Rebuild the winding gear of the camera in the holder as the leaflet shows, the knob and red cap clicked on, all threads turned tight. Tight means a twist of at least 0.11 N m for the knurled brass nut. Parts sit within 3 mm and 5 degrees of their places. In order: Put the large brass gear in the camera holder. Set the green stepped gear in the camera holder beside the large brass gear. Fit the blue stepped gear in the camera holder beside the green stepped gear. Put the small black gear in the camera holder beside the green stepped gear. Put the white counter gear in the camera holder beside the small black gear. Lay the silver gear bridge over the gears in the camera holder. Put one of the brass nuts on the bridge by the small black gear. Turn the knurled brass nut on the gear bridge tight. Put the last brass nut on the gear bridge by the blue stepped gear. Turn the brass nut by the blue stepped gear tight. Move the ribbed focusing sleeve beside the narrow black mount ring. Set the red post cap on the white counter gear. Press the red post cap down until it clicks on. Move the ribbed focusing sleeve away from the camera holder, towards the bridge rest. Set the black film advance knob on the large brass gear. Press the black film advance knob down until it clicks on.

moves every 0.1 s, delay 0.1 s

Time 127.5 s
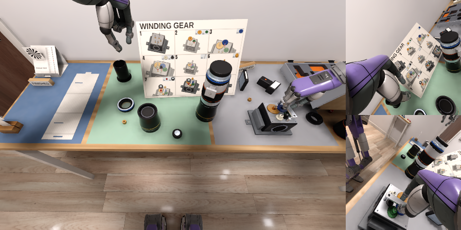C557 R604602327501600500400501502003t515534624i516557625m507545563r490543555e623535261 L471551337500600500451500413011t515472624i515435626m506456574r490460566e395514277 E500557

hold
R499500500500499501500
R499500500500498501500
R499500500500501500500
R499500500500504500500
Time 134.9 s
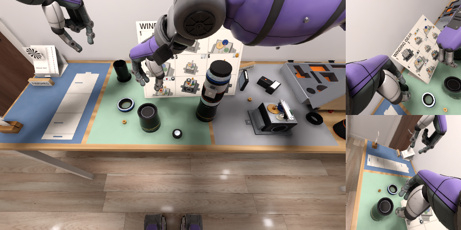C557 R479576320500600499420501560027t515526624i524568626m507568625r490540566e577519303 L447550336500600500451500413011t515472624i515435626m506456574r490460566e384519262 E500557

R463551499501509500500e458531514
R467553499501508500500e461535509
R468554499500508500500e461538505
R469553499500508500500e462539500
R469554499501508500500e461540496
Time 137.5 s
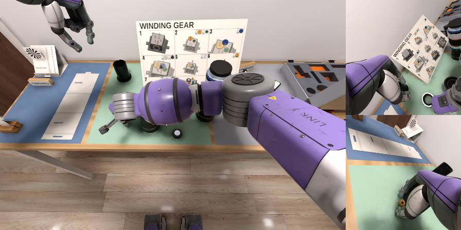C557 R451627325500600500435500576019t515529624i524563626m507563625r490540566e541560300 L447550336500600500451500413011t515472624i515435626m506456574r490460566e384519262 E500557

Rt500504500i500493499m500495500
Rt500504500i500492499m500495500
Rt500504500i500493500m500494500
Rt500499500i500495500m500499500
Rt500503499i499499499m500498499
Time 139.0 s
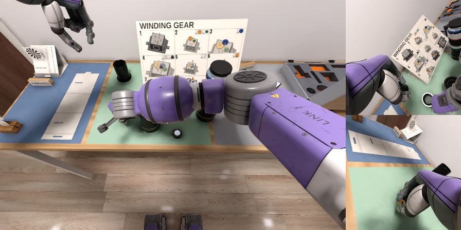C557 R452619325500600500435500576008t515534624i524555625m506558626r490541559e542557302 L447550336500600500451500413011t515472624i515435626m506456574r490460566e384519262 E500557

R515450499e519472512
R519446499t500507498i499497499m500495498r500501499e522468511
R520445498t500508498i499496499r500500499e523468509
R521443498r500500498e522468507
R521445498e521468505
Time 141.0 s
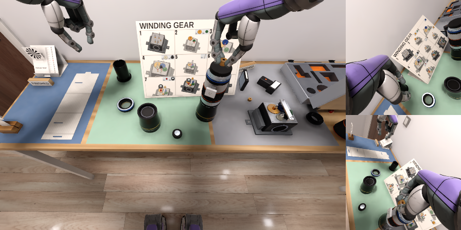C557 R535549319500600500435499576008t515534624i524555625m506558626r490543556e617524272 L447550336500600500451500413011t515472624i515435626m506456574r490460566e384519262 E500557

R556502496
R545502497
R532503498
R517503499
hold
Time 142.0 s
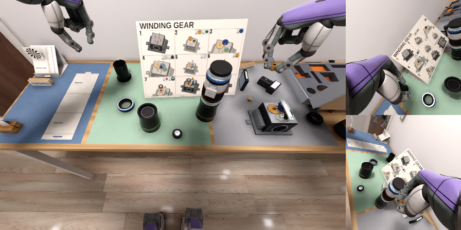C557 R557550317500600501435500576008t516534624i524555625m506558626r490543556e626526253 L447550336500600501451501413011t515472624i515435626m506456574r490460566e384519262 E500557

B538502500
B544502500
B540501500
B525501500
hold
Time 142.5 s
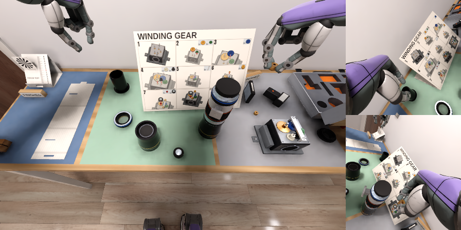C558 R557551317500600499435501576008t516534624i524555625m506558626r490543556e626525251 L447551335500600500451500413011t515472624i515435626m506456574r490460566e384519260 E500557

hold
hold
hold
hold
hold
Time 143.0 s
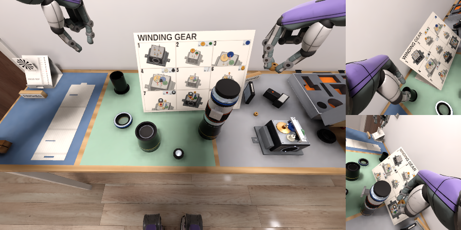C557 R557550317500600500435500576008t516534624i524555625m506558626r490543556e626525252 L447550336500600500451500413011t515472624i515435626m506456574r490460566e384519261 E500557

hold
R512511493500495500500
R526524489500491500500
R536533485500487500500t500508498m500494497
R540536482500485500500
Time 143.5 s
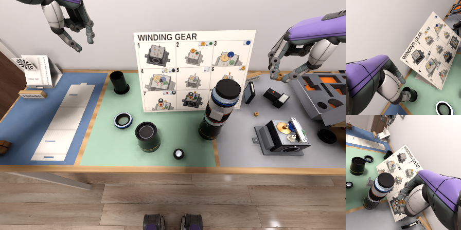C557 R566559313500600500426500568008t515534624i524555625m506558626r490543556e629526240 L447550336500600500451500413011t515472624i515435626m506456574r490460566e384519262 E500557

R543539481500484500500
R544539481500484500500
R544539481500484500500
R543539481500483500500
R542539481500483499500
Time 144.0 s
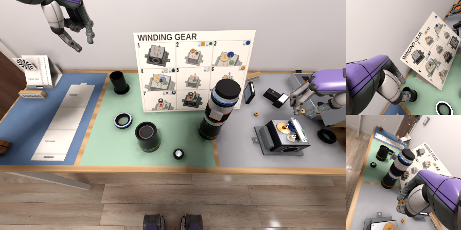C557 R592583302499600500408499540008t515533624i524555625m507558625r490543556e629523225 L447550336500600500451500413011t515472624i515435626m506456574r490460566e384519262 E500557

R541539482500484499500
R530533487500488500500
R519527492500492500500
R508515496
hold
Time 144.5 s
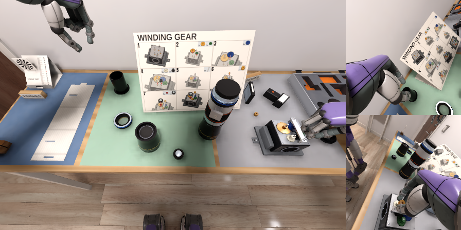C557 R604596297499600500403499525008t515533624i524555625m507558625r490543556e629524226 L447550336500600500451500413011t515472624i515435626m506456574r490460566e384519262 E500557

R500500500
R500500500500500499500
hold
hold
hold
Re501506498
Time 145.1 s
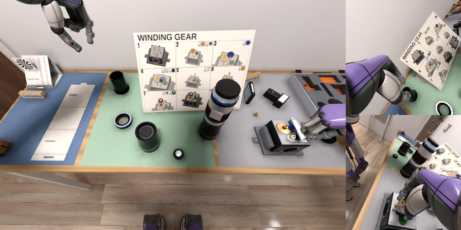C557 R604596297500600500403500525008t515533624i524555625m507558625r490543556e629524226 L447550336500600500451500413011t515472624i515435626m506456574r490460566e384519262 E500557

hold
hold
R500501500500500500500m499496498
hold
hold
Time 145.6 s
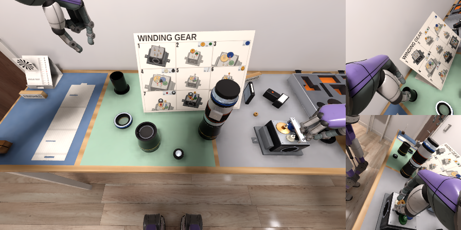C557 R604597297500600500403500525008t515533624i524555625m506558625r490543556e629526225 L447551336500600500451500413011t515472624i515435626m506456574r490460566e384519262 E500557

hold
R501506500
R502512500
R501512500
R500509500
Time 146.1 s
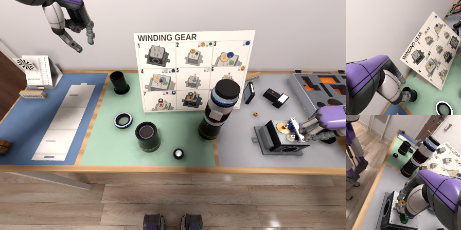C557 R605600297500600500403500525008t515534624i524555625m506558625r490543556e630526227 L447551336500600500451500413011t515472624i515435626m506456574r490460566e384519262 E500557

R500505500
R500502500
hold
hold
R500500500500503500500t501514495i498494497m500493497r500500501e500502496
R500500500500507500500t502522492i498490496m500489495e500503492
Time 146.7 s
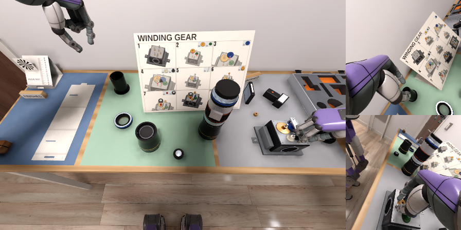C557 R605602297500600500404500527007t515534624i524554625m506558625r490543556e630526226 L447550336500600500451500413011t515472624i515435626m506456574r490460566e384519262 E500557

R500500501500515500500
R500500501500525500500r500500499
R501500501500537500500t503522492m499489495
R501500501500545499500
R501500501501540499500
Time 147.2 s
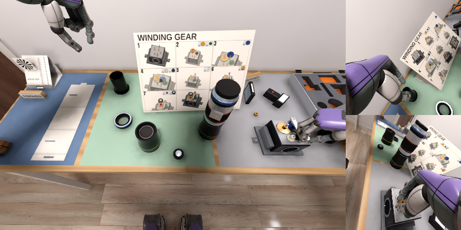C557 R605602297501600499432501573006t515535624i525554625m506558625r490543556e628523216 L447550336500600500451500413011t515472624i515435626m506456574r490460566e385519262 E500557

R501500501501531500500
R502500501500526501500
R501500501500525500500
R501500500500527500500e498500493
R501500501500528500500e499515487
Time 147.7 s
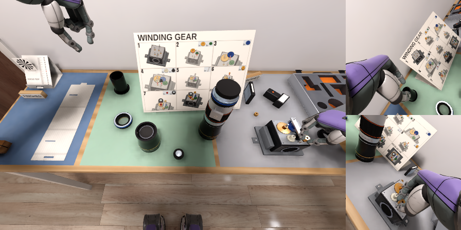C557 R605602297501600500472500596005t515535624i525554625m506558625r490543556e627517211 L447550336500600500451500413011t515472624i515435626m506456574r490460566e385519262 E500557

R501500501500530500500
R501500501500531500500e500520495
R501500501500537500500
R501500501500546500500
R501500501500551500500
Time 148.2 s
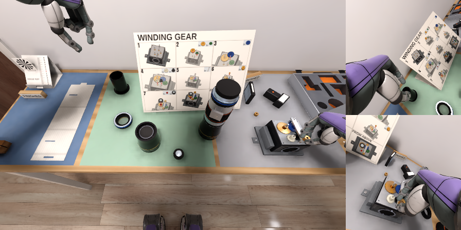C557 R605601297500600499534501594005t515535624i525554625m506558625r490543556e628527212 L447550336500600500451500413011t515472624i515435626m506456574r490460566e385519262 E500557

R501500501500553499500
R501500501500555499500
R502500501500554500500
R502500500499555500500
R501500500499555500500e492500553
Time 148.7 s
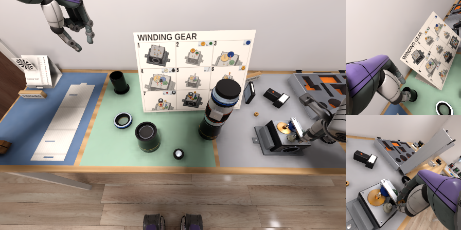C557 R605601298500600501599500513006t515535624i525553625m506557625r490543556e629530242 L447550336500600500451500413011t515472624i515435626m506456574r490460566e385519262 E500557

R501500500499548500500
R501499500499536500500
R500499500499521500500
R500500500499508500500
hold
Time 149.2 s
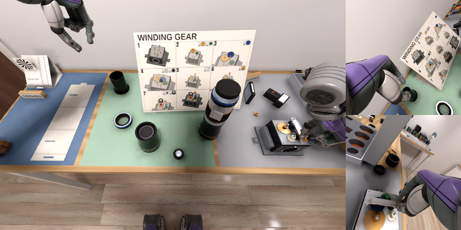C557 R605601298501600500591499459005t515535624i524553625m506558625r490543556e626530254 L447550336500600500451500413011t515472624i515435626m506456574r490460566e384519262 E500557

hold
R500500499500499501500t503514495i498494497m500492496
R500500499500495501500t501503499i499499499m500498499
R500500500499486501500t500499500i500501500m500501500
R500500500499475501500t500499500i500501500m500502500
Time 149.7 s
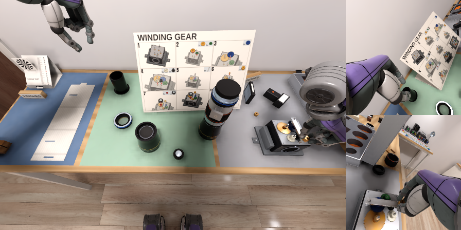C557 R605601298501600500593499464008t515533624i524554625m506558626r490543556e626530253 L447550336500600500451500413011t515472624i515435626m506456574r490460566e384519262 E500557

R500500500500462501500t500499500i500502500m500502500
R500500499500451500500t500498500i500502500m500502500
R499500498500446500500t499496499i500507500m500505499r500499502
R499500499500444501500t499496500i500507501m500504500r500499505e503498436
R500500499500444501500t500498500r500499505e498498433
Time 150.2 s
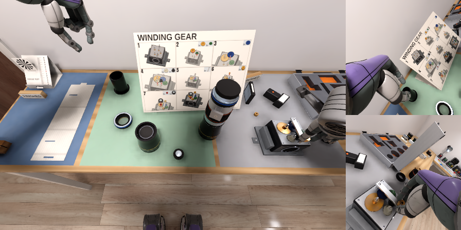C557 R605601298500600499585501553019t515529624i525561625m506564625r490542558e630529229 L447550335500600500451500413011t515472624i515435626m506456574r490460566e384519261 E500557

R500500499501445500500t500501500i499503500r500499505
R499500500501447501500r500499505
R500502499500449501500r500499504e492488467
R501499500501458501500r500499503
R502498500501466501500
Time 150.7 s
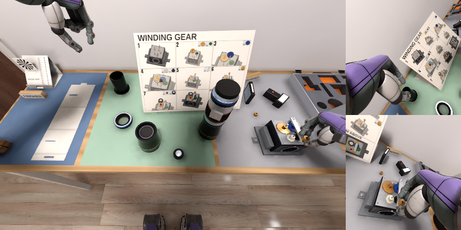C557 R605602297501600499507501600020t515530624i524564625m506564626r490541565e626525208 L447550336500600500451500413011t515472624i515435626m506456574r490460566e384519262 E500557

R501499500501471501500
R501500501501473501500
R501500501500473500500
R501500501500472500500e503503508
R500500500500472500500e503515504
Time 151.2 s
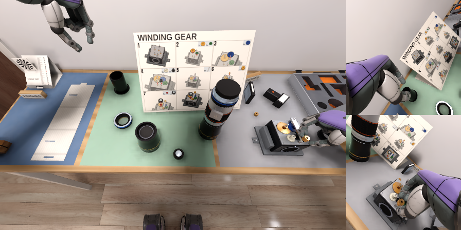C557 R605601297501600500461501592020t515530624i524564625m506564626r490540566e627519212 L447550336500600500451500413011t515472624i515435626m506456574r490460566e384519262 E500557

R499500500500471501500e503519507
R499501500500463500500
R500500500500453500500
R500499501500446500500
R500500501500444500500
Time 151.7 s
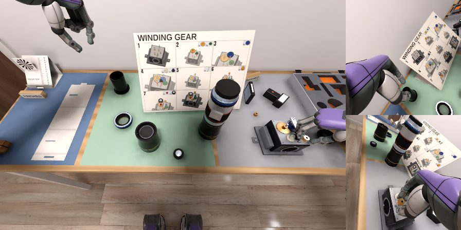C557 R605602298500600500407500536020t515530624i524564625m506564626r490540566e629527224 L447550336500600500451500413011t515472624i515435626m506456574r490460566e384519262 E500557

R500500500500443500500
R500500500500444500500
R500501500499445499500
R500501500499444499500
R500501500499444499500e492503536
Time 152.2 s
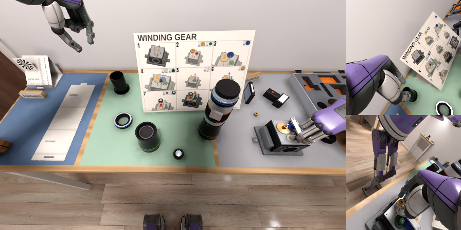C557 R605601298499600501416500445020t515530624i524564625m506564626r490540566e627531248 L447550336500600500451500413011t515472624i515435626m506456574r490460566e384519262 E500557

R500501500500445499500
R500500501500453499500
R500500501500463499500
R501501500500478499500
hold
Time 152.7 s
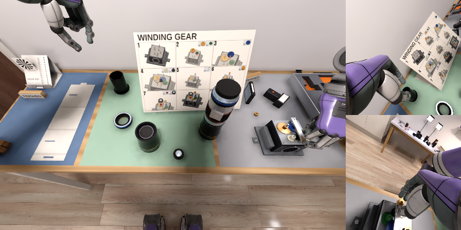C557 R605601298499600500487500401020t515530624i524564625m506564626r490540566e624531257 L447550335500600500451500413011t515472624i515435626m506456574r490460566e384519262 E500557

hold
hold
Rt500503500i500497500m500495499
R500500500500502500500t500504500i500496500
R500500500500504500500t500504500i500496500m500495500
R500500500500506500500t500504500i500496500m500496500
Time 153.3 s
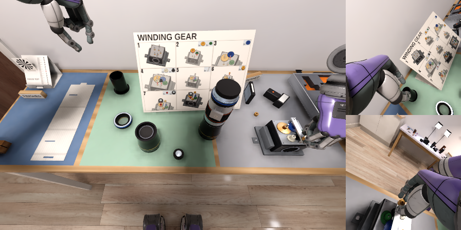C557 R605601298499600500486500401013t515532624i524561625m506560625r490540566e624531257 L447550335500600500451500413011t515472624i515435626m506456574r490460566e384519262 E500557

R500500500500514500500t500504500i500496500m500501500
R500501500500525500500t500499500i500496500
R500501500500539500500t501504499i500499500m500497499
R500500500500549500500t502511496i499496498m500493497r500500498
R500500500500554500500m500493498r500500497
